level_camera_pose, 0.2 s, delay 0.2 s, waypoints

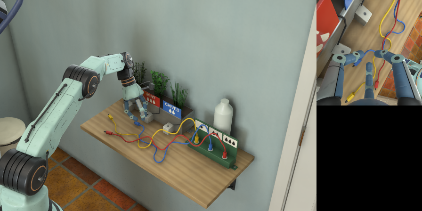R -81 1219 1486, 31 87 -38, -61 -13 -79, 30, tips 0 -23 147, 20 11 147, -20 12 147. Base. Camera 1290, 0 62 79, 100 0 0
R480805621531587462439487421030t500500500i500500500m500500500 B500500500

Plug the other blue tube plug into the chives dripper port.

R477808624511596473427489433031
